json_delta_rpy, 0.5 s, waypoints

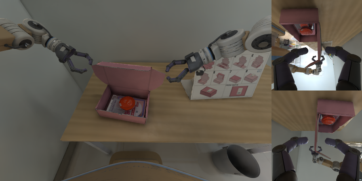R 455 -146 212, 12 74 -67, -99 15 -2, 40, tips 0 -29 130, 0 28 130. L 512 241 212, -10 -74 -67, 99 -15 1, 40, tips 0 28 130, 0 -28 130. Base. Head 0 49. Camera 106 0 503, 65 0 -76, 0 -100 0

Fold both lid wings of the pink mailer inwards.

{"right": {"position": {"x": 1.6, "y": 24.5, "z": -22.3}, "rotation": {"roll": -0.5, "pitch": -1.0, "yaw": -1.9}, "grip": 0.20, "thumb": {"thumb_x": 0.0, "thumb_y": 7.3, "thumb_z": 0.0}, "index": {"index_x": 0.0, "index_y": -8.0, "index_z": 0.0}}, "left": {"position": {"x": 4.5, "y": -27.0, "z": -22.8}, "rotation": {"roll": 0.0, "pitch": -1.2, "yaw": -1.7}, "grip": 0.22, "thumb": {"thumb_x": 0.0, "thumb_y": -5.0, "thumb_z": 0.0}, "index": {"index_x": 0.0, "index_y": 8.1, "index_z": 0.0}}, "base": {"forward": 0.0, "left": 0.3, "turn_left": 0.0}, "head": {"pan": 1.0, "tilt": -0.1}}
